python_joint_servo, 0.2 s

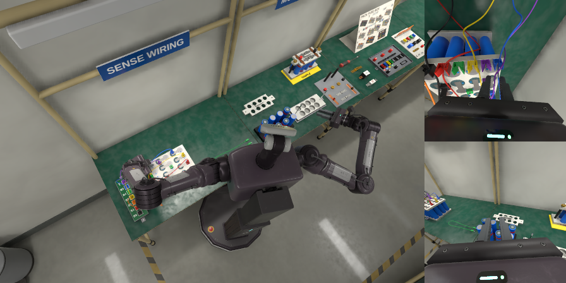R joints 111 128 -95 107 -64 52 -138, 347 -466 375, 66 67 -34, 71 -70 0, 18. L joints 34 127 -84 113 -14 36 24, 270 512 192, 40 -36 -84, 89 37 27, 19. Torso joints 750. Base. Camera -260 349 1560, 40 -14 -91, -19 -98 7
right.servo_j([1.933, 2.241, -1.666, 1.859, -1.122, 0.908, -2.408])
right.gripper.move(0.018)
left.servo_j([0.591, 2.224, -1.461, 1.965, -0.237, 0.628, 0.419])
left.gripper.move(0.019)
torso.move(0.750)
base.move(0.000, 0.000, 0.000)

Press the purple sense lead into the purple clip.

left.servo_j([0.590, 2.208, -1.465, 1.966, -0.233, 0.611, 0.420])
